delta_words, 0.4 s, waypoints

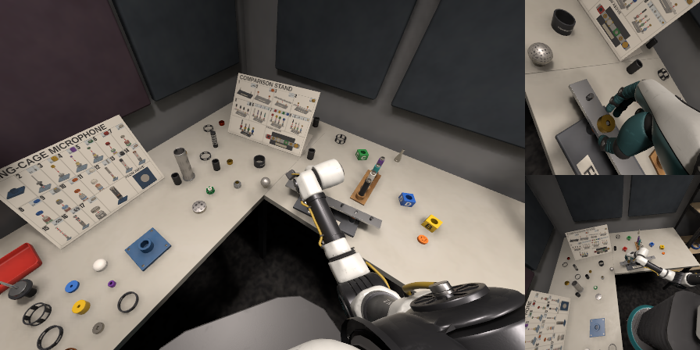R 174 649 513, 1 100 0, 3 0 100, 37, tips 15 21 125, 23 73 126, 7 72 125, -10 40 65, -22 40 59. Base. Head -18 48. Camera 736, 0 75 67, 100 0 0

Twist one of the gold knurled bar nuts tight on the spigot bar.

R left 1 up 1 away 1 ccw 51 open 1t500500500i500500500m500500500r500500500l501499501 B500500500
